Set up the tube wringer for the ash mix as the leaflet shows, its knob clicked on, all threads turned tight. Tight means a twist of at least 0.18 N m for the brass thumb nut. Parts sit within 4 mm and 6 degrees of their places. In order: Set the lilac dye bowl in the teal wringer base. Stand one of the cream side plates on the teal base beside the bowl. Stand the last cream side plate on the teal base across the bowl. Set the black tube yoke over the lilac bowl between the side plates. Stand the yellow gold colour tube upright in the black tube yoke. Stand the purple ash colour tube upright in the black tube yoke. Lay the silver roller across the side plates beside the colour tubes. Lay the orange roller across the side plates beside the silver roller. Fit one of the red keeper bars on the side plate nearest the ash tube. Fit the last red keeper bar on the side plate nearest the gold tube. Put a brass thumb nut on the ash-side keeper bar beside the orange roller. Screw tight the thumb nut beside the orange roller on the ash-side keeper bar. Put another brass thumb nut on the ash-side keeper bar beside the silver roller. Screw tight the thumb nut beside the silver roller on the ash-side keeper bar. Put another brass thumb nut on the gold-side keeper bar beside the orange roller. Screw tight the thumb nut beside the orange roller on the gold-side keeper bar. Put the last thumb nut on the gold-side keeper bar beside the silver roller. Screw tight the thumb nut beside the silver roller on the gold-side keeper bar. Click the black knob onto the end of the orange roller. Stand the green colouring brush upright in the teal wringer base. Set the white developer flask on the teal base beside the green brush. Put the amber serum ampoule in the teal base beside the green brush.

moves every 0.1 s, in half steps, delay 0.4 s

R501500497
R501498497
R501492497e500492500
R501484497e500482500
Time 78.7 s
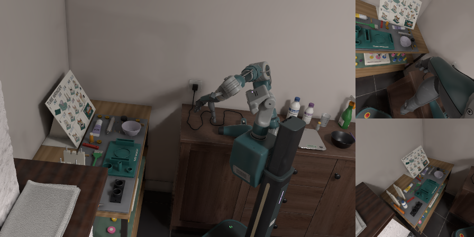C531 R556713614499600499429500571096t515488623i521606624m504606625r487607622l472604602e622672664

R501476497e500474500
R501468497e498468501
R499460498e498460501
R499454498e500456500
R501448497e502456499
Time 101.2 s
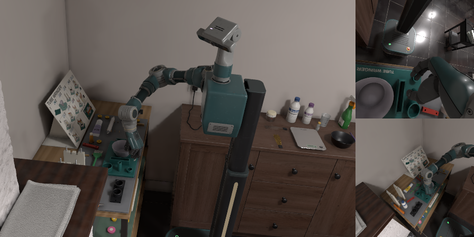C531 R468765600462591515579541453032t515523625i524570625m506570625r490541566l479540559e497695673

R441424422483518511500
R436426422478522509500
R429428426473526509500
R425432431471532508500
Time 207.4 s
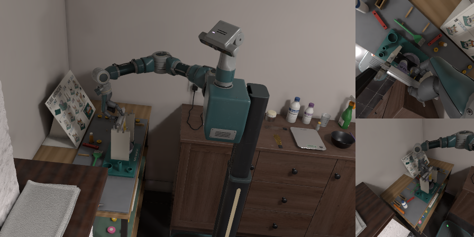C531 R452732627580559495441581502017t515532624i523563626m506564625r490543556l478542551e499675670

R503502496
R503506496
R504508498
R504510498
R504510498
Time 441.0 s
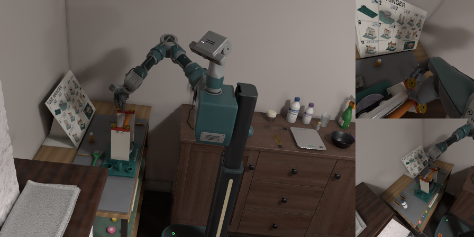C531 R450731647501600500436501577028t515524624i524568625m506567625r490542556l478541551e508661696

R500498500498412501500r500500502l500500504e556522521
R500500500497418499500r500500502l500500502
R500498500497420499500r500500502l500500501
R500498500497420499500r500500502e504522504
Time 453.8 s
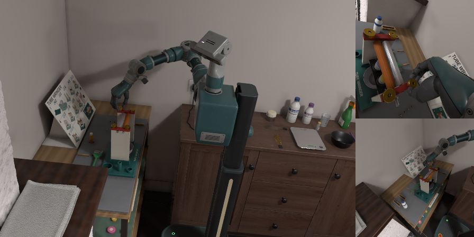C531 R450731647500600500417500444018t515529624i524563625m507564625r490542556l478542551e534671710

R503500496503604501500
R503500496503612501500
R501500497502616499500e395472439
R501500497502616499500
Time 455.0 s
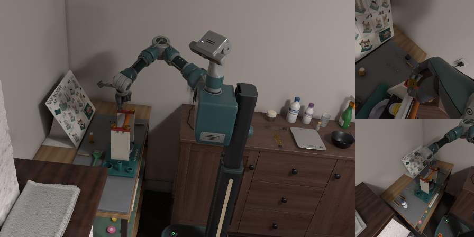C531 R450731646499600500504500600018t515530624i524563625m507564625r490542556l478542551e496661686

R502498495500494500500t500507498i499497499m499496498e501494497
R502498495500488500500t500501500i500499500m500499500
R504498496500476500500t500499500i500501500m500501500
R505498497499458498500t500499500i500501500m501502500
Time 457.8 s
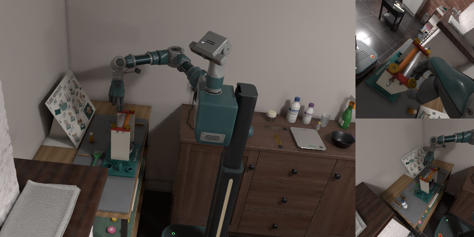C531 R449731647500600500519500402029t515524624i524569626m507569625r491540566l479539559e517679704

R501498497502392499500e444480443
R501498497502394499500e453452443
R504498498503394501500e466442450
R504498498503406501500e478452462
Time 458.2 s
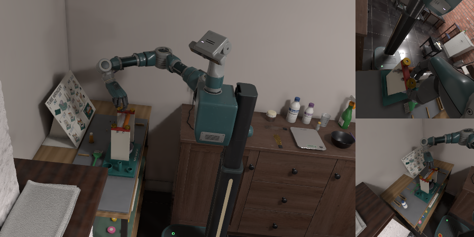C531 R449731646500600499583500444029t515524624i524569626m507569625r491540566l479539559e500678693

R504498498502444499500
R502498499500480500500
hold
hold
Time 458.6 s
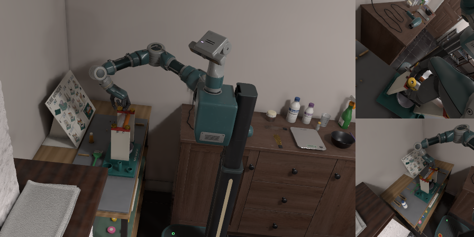C531 R450731646500600500599500516029t515524624i524569626m507569625r491540566l479539559e491670683

R500500500t500503500i500495500m500496500
R499500503502502499500t500504500i500494500m500495500
R501500502502506499500t500504500i500494500m500495500
R502500499500508500500t500504501i499494500m500499500
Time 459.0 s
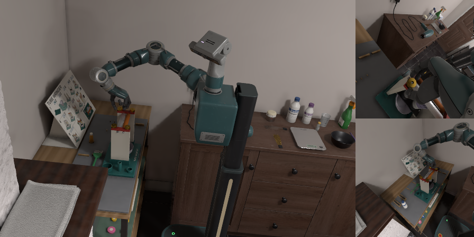C531 R449731646500600500595500532029t515524624i524569626m507569625r491540566l479539559e490667680

R501500497500512500500t499503500i499499499
R502500499501518502500t500502499i499497499m500497499
R502500499501532502500t501506498i499495498m499494498r499500498l500500499e505500506
R502498499500550500500t501507498i499494499m499493498r500500497l501500497
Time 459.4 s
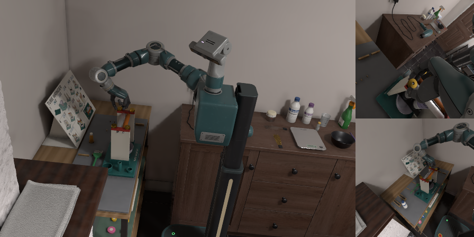C531 R449731647500600500596500530021t515528624i524563626m507565626r491540566l479539559e490667680

R502498499501576502500t501508498r500500497
R502500499499600503500i500496499r500500497l501501497e531510540
R503500501499612503500t501508498m500494498r500500497
R503498501501614502500t501510498i500496499r500500497l500500498e557504556
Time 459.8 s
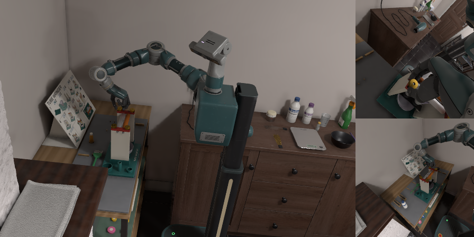C531 R449731647500600500599500512019t515529624i523561625m506565625r490540565l479539559e490667681

R504498500501614502500t502511497i499495498m500493497r500500497l500500498
R504498498501614502500m500492497l500500498e581504562
R504500498501614502500r500501497l500501498
R504500498501612502500t501511497l500501498e592502554
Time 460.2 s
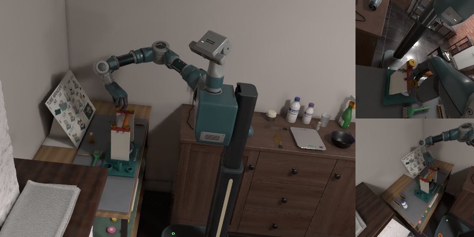C531 R449731647500600500583500444018t515530624i524560625m506565625r490540561l479540555e497669689

R504498498500610504500
R504498498502606504500r499501499l500501499
R504500498501596502500e570502527
R504500496501586502500
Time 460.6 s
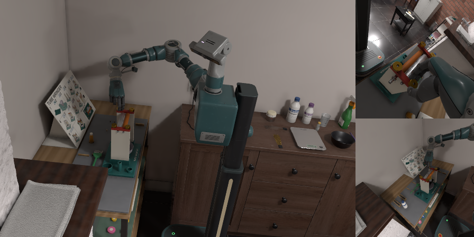C531 R450731648501600501515501401017t516530624i524560625m506564625r490541558l479540553e512670701

R504500496501580502500i499496499r500502499e541514515
R504500496501578502500e529526512
R503500496501578502500e515526508
R503500496500578500500e499526503
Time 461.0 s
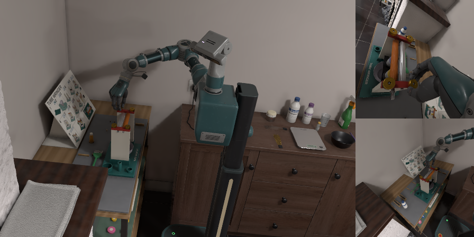C531 R450731648500600500446500416017t515530624i524560625m506564625r490542557l478542551e529670708

R503500496501582502500
R503500496501588502500
R503500496503596501500
R503500496502606499500e418470465
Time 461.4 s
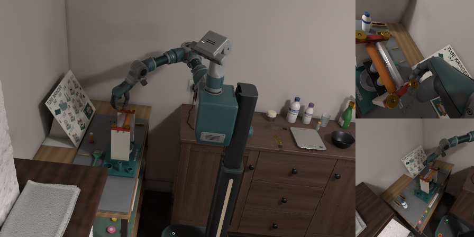C531 R450731647500600500410500457017t515530624i524560625m506564625r490543556l478542551e535673711

R503500496502612499500
R501500497503614501500
R503502496503616501500e398482431
R503500496502616499500e410478429
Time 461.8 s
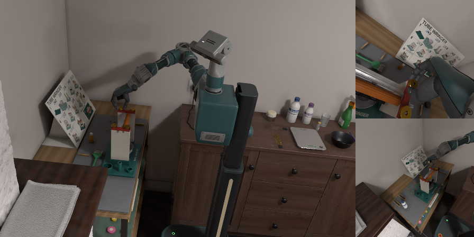C531 R450731647500600500402500521017t515530624i524560625m506564625r490543556l478542551e527674709

R503500496502614499500e423460422
R502500499502614499500e441440422
R502498499502594499500
R504498498502552499500t500510497i499496499m500493498
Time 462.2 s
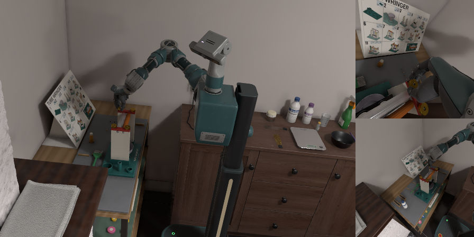C531 R450731647499600499449500586017t515530624i524561625m506564625r490543556l478542551e507669697

R504500498t500511497
Rt500509498i499497500m499494498
Rt500508498m499494498
R504500496500498500500t500505499i500498500m500497499
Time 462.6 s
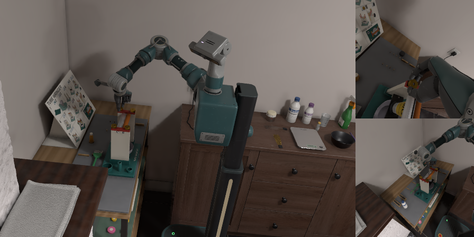C531 R450731647500600500518500598017t516530624i524561625m506564625r490543556l478542551e494660683

R506500495500494500500t500501500i500500499m501500500
R506498495500484500500t500499500i500501499m501501500e506492504
R506498495500468500500t500499500i500502500m500502500e512490510
R504498496500446500500t499498500i500502500m500502500e522492520
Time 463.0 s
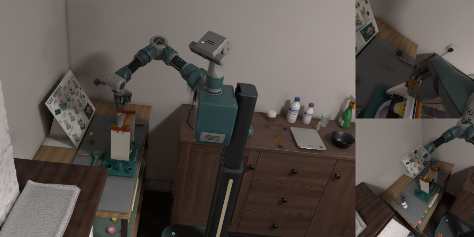C531 R450731647500600500520500598018t515530624i524561626m506564626r490543556l478542551e493660682

R504500498500422500500t500498500i500502500m500503500
R504500500500404500500t500497500i499503500m500503500
R504498500497398499500e569502561
R504498498497396499500i499501499
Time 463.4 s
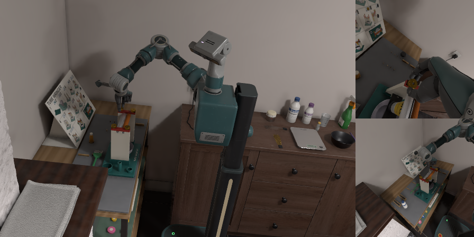C531 R450731646500600500503500600022t516528624i524563626m507566626r490543556l478542551e495659683

R501498497500396500500m500501500
R501500497500398500500
R502498499498398501500e600556564
R503498501498400501500
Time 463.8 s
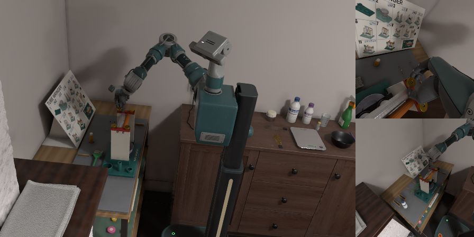C531 R451731646501600500440501580028t515525624i523568626m507569626r490543556l478542551e505659692

R503498501498406501500i501498500
R500498500497412499500
R499498498497416499500i500497500
R500498500498420501500
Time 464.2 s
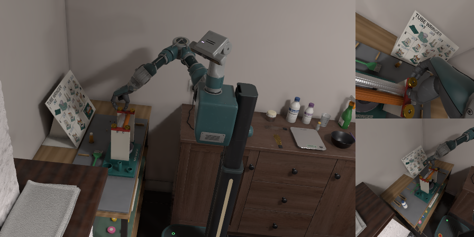C531 R451731646501600500404501527029t515525624i523568625m507570626r490543556l478542551e523666705

R500498500498436501500
R500498500498464501500i500502500r500499501l500499501
hold
Ri500502500r500499502l500500501
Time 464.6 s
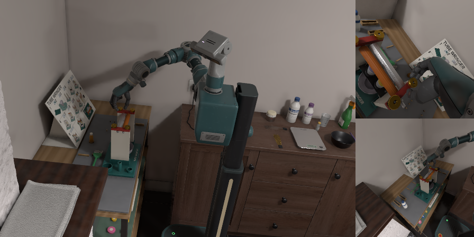C531 R451731647500600500410501457029t515525624i524567625m507570626r490543556l478542551e534673710

Rm500499500r500499504l501499504
Ri500501500l501499503
Rr500497504
R502502499r500498504l501498503
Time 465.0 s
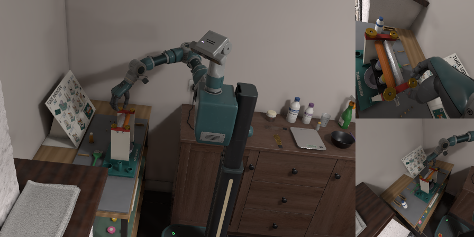C531 R450731647500600500422500437029t515525624i524568625m507570626r490542557l478541552e534674711

hold
hold
Rr500501501l500500501
Rr500501501
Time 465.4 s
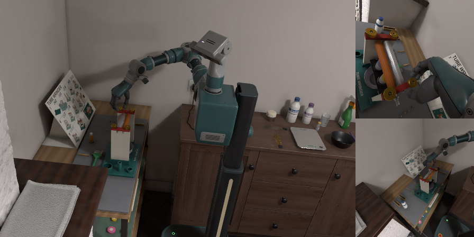C531 R450731647500600500422500437029t515525624i524569625m507570626r490540562l479540555e534674711

R501498497t500502500i500498500m499496499r500501502l500501502
R500498496502502499500t500505500i500496500m499494499
R498498496i500496500m500494500
R498498496500502500500t499504500i500495500m501500500
Rt499501500i500495500m500502500
R503498496501504502500t499499500i500498500
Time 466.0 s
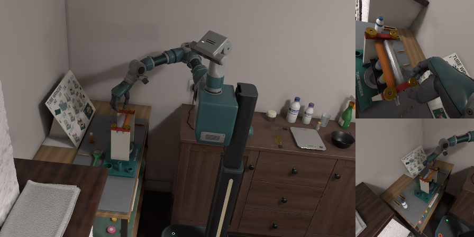C531 R450731647500600500422500438029t515525624i524569625m507569626r490540565l479538558e534674711

R503498496501506502500t501513497i499495499m499492498r500500499l500500499
R503498496500510500500t503527490i498489496m499485495r500500497l500500497
R502498499500512500500t503529488i498487495m499485494l501500497
R502498499500520500500t503524490i498488495m500489495r500500497
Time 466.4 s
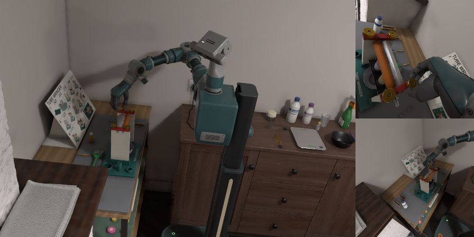C531 R450731647500600500421500439021t515528625i524564626m507566625r490540566l479539560e534674710

R501498497500528500500t503524491i498487495m500487495r500500497l501501497
R503498496501532502500
R503498496501532502500t503525491i497488496m500488495r500500497l500500498
R503498496500534500500r500500497l500500498
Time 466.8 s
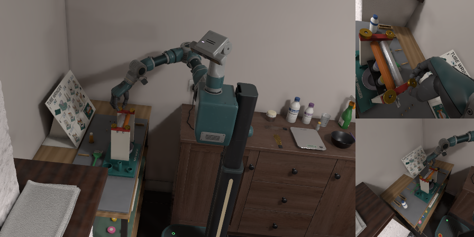C531 R450731647500600500418500443017t515531624i524563625m506563625r490540564l479539558e534674711

R503498496500534500500
R503498496502532499500r500501497l500501498
R503498496502532499500e486488494
R501498497500534500500
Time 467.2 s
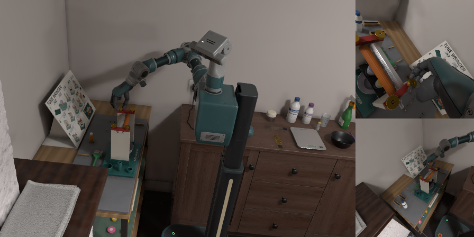C531 R450731647499600500407499463017t515531624i524563625m506563625r490540561l479540554e534674711

R503498496501534502500t505529489i498486495m499486494r499501499l500501499
R503498496501532502500t506532487i498484495m499484493
R503498496500532500500t507535484i498483494m499482492r499501499
R501498497500526500500r500502499
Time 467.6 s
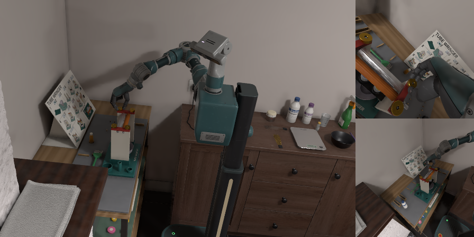C531 R450731647500600500401500485017t514531624i523563625m506563625r491541557l479540552e531672710

R501498497500518500500t508534484
R502498499502512499500t509535484m500482491
R501498497502510499500
R501498497500510500500
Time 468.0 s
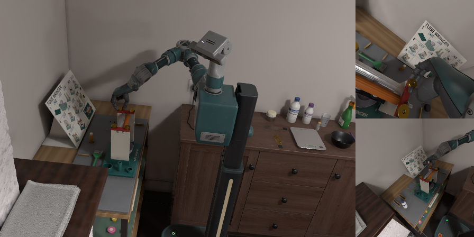C531 R450731647500600500400500509016t513531624i525562625m506563625r490542556l478541551e527671708

R503498496500512500500e494492496
R504498498500512500500t511535484m498481491
R503498496500512500500
R503498496500512500500
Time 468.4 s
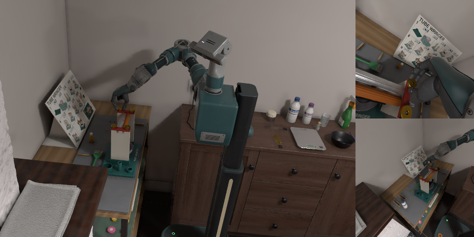C531 R450731647500600500402500519016t512531624i525561625m507563625r490543556l478541551e525670707

R504498498500496500500
hold
R502498499t511535483i495484493
hold
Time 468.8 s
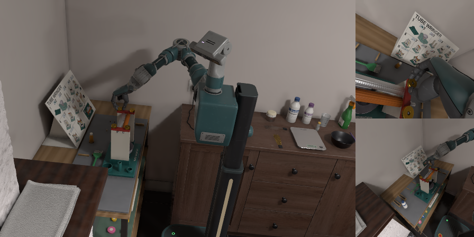C531 R450731647500600500404500527016t513531624i526561625m508563625r490543556l478541551e523668706

hold
R503498496500510500500
R501498497501518502500
R501498497501524502500
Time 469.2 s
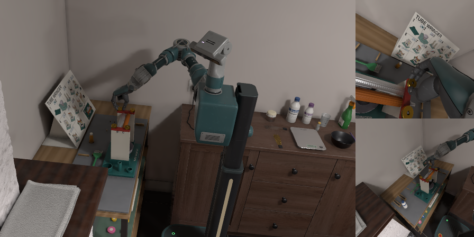C531 R450731647500600500403500525016t514531624i525562625m508563625r490543556l478541551e524669706

R501498497500524500500
R501498497500516500500
hold
hold
